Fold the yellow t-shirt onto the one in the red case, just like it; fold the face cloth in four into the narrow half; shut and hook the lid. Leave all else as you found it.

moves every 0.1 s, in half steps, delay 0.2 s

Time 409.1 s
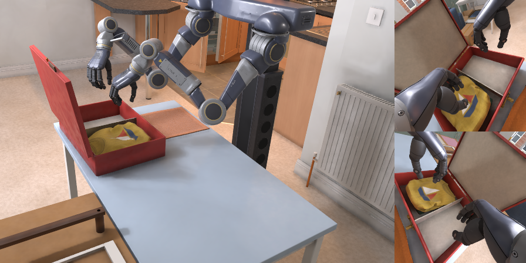C529 R417646607518598501459508409028t515525625i521568625m504568626r487569621l472571609e467648643 L443646571506598517599492511028t515475624i521431625m504431625r488431621l473430609e524640539

hold
hold
hold
hold
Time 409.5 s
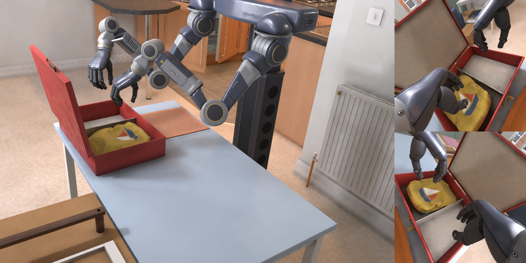C529 R416646607518598501459508409028t515525625i521568625m504568626r487569621l472571609e467648644 L443646571506598517599492511028t515475624i521431625m504431625r488431621l473430609e524639540

hold
R512506495499488502500t500494500i500507501m500506500r500506500l500506500 L516506489499512502500t500507500i500493500m500493500r500493500l500492500
R519514495498476503500t500486500i500515501m500515500r500513500l500514500 L528514480498524503500t500515500i500485500m500485500r500485500l500484500
R522516494498474503500t500485499i500515500m500515499r500513500l501512500 L534518474497528505500t500515500i500486500m500486500r500487500
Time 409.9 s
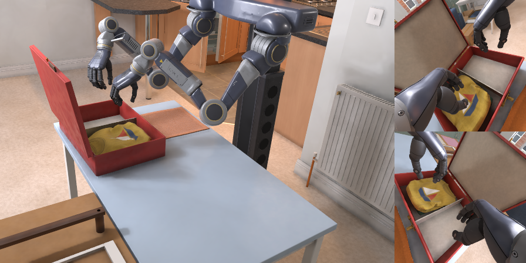C529 R417647607517599501462508408030t515524625i521569625m504570626r487570621l472572609e467649644 L444646570506599516599492507031t515476624i521430625m504430625r488429621l473428609e525640539

R523516493497474505500r500510500 L534516474497528505500i500491500r500491500l500492500
R523516493497472505500t500495500l500504500 L534516474498528503500
R521516492498474503500m500501500 L531518474496528502500l500499500
R520516493498474503500e505506512 L531518474496528502500
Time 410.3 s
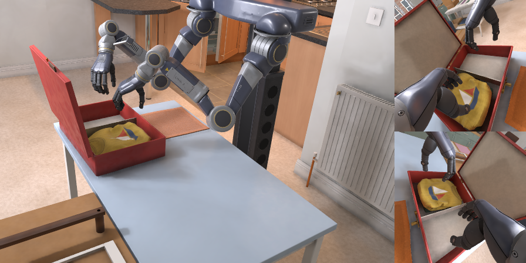C529 R421651605513599503482505402059t515510624i521584625m504584625r487584621l473585610e469651645 L451650564506599513599496486059t515490624i521416625m504416625r488416622l473413609e533645536

R522518494498472503500e504506516 L533516476498528503500
R522516494496474502500e506506513 L533516476498528503500
R523516493495474504500e506504510 L533516476497528505500
R521516492497472505500e506504510 L533518476497528505500
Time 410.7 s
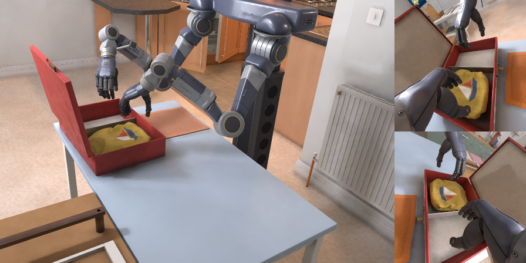C529 R425654604510599503500503400060t515509625i521584625m504585625r487585621l472587610e471652647 L457654559506599509595498468060t515491624i521416625m504416625r488415622l473413609e540648534

R520516493498474503500e504502509 L533518476496528502500
R522516494498474503500e504504509 L533518476496526502500
R522516494498474503500e502504508 L533516476496526502500
R520516493498474503500e501502510 L533516476498528503500
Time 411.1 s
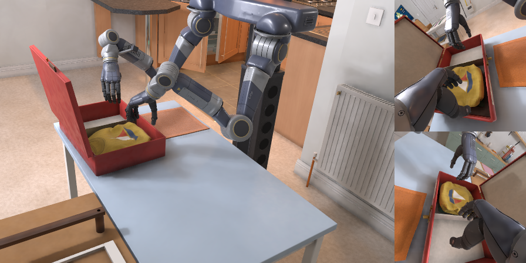C529 R430659602506600503523501403060t515509625i521584625m504585625r487585621l472587610e472653650 L465659553504600505584500446060t515491624i521416625m504416625r488415622l473413609e547650534

R520516493497472505500e501502510 L533518476498528503500
R522516494495472504500e502502508 L533518476496528502500
R522516494496474502500e502502508 L533516476496528502500
R522516494498474503500e500500507 L531516474497528505500
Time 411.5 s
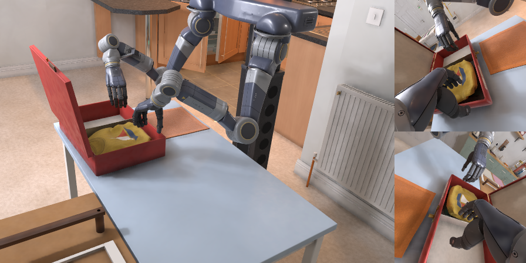C529 R434662601502600501543500410060t515509625i521584625m504585625r487585621l472587610e473654652 L472663547502600502571500429060t515491624i521416625m504416625r488415622l473413609e551651533

R519516495498476503500e500500507 L530516476498526503500
R513510498499486502500 L520510486499516502500
hold
R502498501
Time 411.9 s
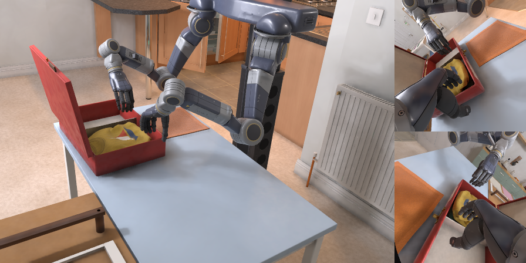C529 R438666599500600500557500418060t515509625i521584625m504585625r487585621l472587610e473654653 L477666542499600501557501418060t515491624i521416625m504416625r488415622l473413609e555652532

hold
hold
hold
hold
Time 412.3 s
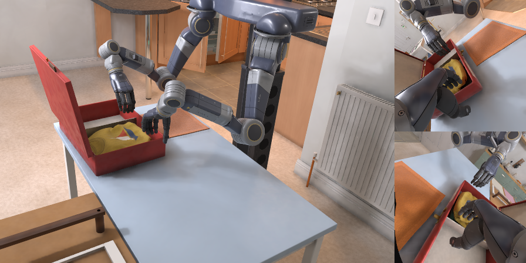C529 R438666599500600500557500418060t515509625i521584625m504585625r487585621l472587610e473654653 L477666542500600501557501418060t515491624i521416625m504416625r488415622l473413609e554652532

R499498502
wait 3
R503502499 L502502501
R503506499 L502506501
R503510502500498500500 L503510502
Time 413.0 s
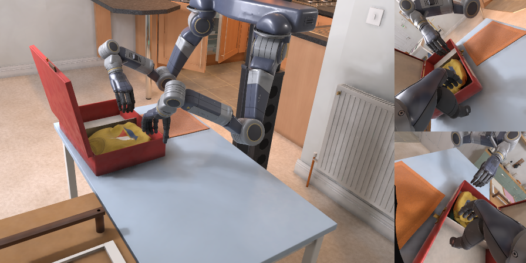C529 R437666599500600500557500418060t515509625i521584625m504585625r487585621l472587610e473654653 L477666542500600501557501418060t515491624i521416625m504416625r488415622l473413609e554652532

R503510502e501500510 L503510502
R502510501e500500512 L502510501
R501510503e500502507 L503510499498500499500
R502510501e502502504 L503510499
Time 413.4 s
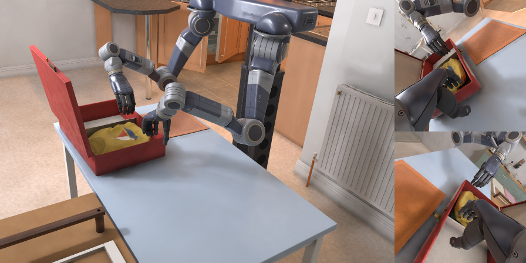C529 R437668600500600501557500418060t515509625i521584625m504585625r487585621l472587610e474654655 L477668542500600501557501418060t515491624i521416625m504416625r488415622l473413609e555652533

R502510501e504502505 L502510501
R502510501e503502507 L502510501
R503510502 L502510501
R502510501 L502510501
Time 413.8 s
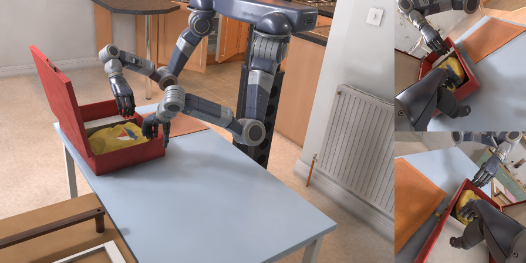C529 R437671600500600500557500418060t515509625i521584625m504585625r487585621l472587610e474655656 L477671542500600500557500418060t515491624i521416625m504416625r488415622l473413609e556653534

R502510501 L502510501
R503510499 L502510501
R502510501499500502500 L502510501
R502510501 L502510501
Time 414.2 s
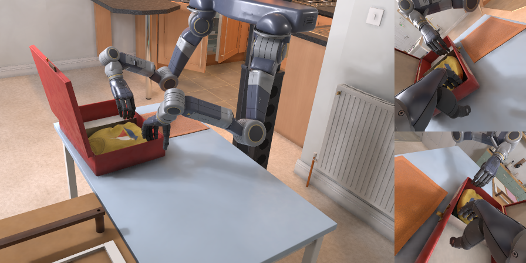C529 R438674600500600500557500418060t515509625i521584625m504585625r487585621l472587610e476655656 L477674542500600500557500418060t515491624i521416625m504416625r488415622l473413609e557654535

R502510501 L502510501
R502510501 L502510501
R502510501 L502510501
R502510501 L502508501
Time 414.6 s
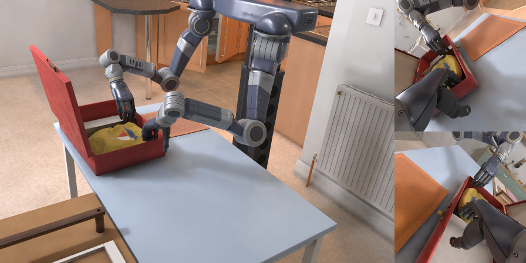C529 R437676600500600500557500418060t515509625i521584625m504585625r487585621l472587610e477656657 L477676542500600500557500418060t515491624i521416625m504416625r488415622l473413609e557654536

R502510501 L502508501
R502510501 L502510501
R502510501 L502510501
R502510501 L502510501
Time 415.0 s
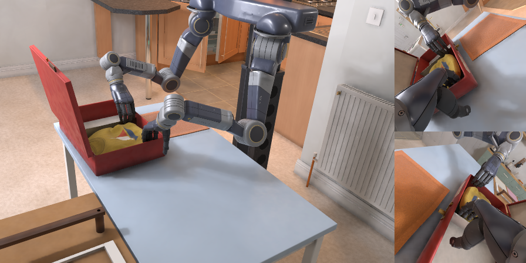C529 R437679600500600500557500418060t515509625i521584625m504584625r487585621l472587610e478656657 L477679542500600500557500418060t515491624i521416625m504416625r488415622l473413609e558655536

R502510501 L502510501
R502510501 L501510503
R502510501 L501510503
R502510501 L502510501
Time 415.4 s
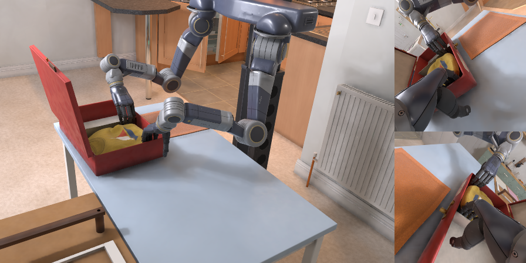C529 R437681600500600500557500418060t515509625i521584625m504584625r487585621l472587610e479657657 L477681542500600500557500418060t515491624i521416625m504416625r488415622l473413609e558655537

R502510501 L502510501
R502510501 L502510501
R502510501 L502510501
R502508501 L502510501
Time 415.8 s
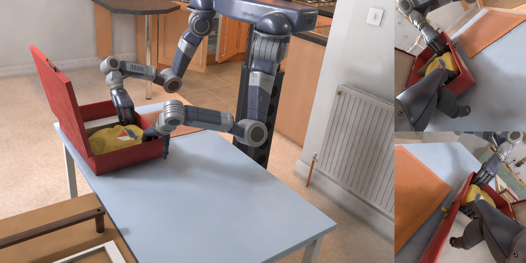C529 R438683600500600500557500418060t515509625i521584625m504584625r487585621l472587610e480657657 L477683543500600500557500418060t515491624i521416625m504416625r488415622l473413609e559656538

R502508501 L501508503
R501506498 L499504502
R499502497 L496502500
R495498497 L493500496
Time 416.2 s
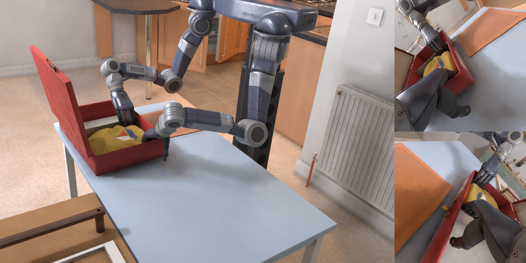C529 R437685599500600500557500418060t515509625i521584625m504584625r487585621l472587610e480658657 L477685543500600500557500418060t515491624i521416625m504416625r488415622l473413609e559656539

R491498495 L493498496
R492498493 L493498496
R492498493 L492498493
R494498494 L492498493
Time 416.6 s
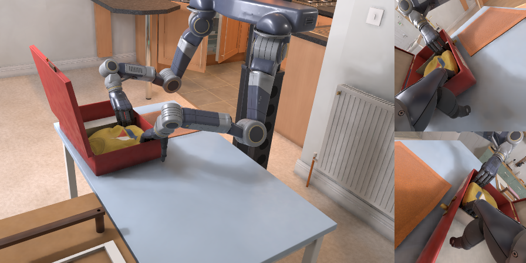C529 R436685598500600500557500418060t515509625i521584625m504584625r487585621l472587610e478657656 L475685542500600500557500418060t515491624i521416625m504416625r488415622l473413609e557655537

R494498494 L491498495
R491498495 L491498495
R491500495 L492500493
R491500495 L494500494
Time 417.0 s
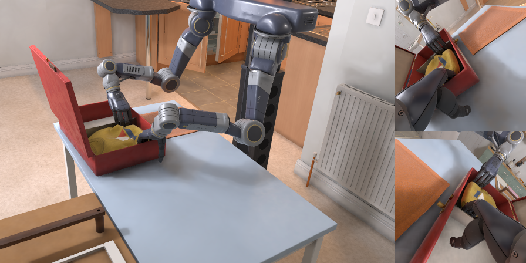C529 R433685597500600500557500418060t515509625i521584625m504584625r487585621l472587610e476656656 L473685540500600500557500418060t515491624i521416625m504416625r488415622l473413609e555654536

R492498493 L493498496
R492498493 L491498495
R493500496 L492500493
R493500496 L492500493
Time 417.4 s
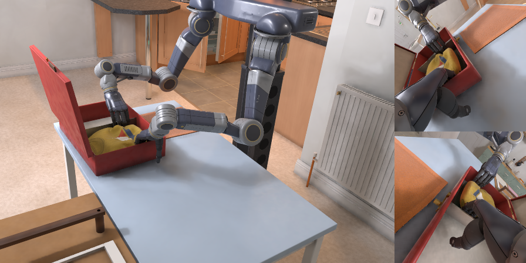C529 R432685595500600500557500418060t515509625i521584625m504584625r487585621l472587610e474654655 L471685539500600500557500418060t515491624i521416625m504416625r488415622l473413609e554653534

R492498493 L494498494
R492498493 L493498496
R493498496 L491498495
R493498496 L492500493
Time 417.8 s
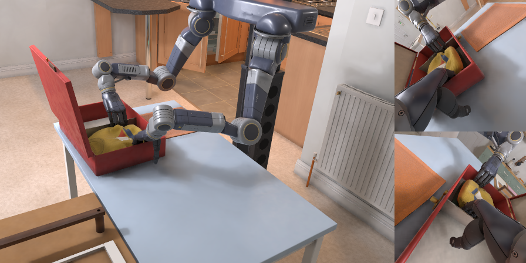C529 R429685594500600500557500418060t515509625i521584625m504584625r487585621l472587610e472653654 L469685537500600500557500418060t515491624i521416625m504416625r488415622l473413609e552652533

R492498493 L494500494
R492500493 L493498496
R494500494 L491498495
R494498494 L492498493
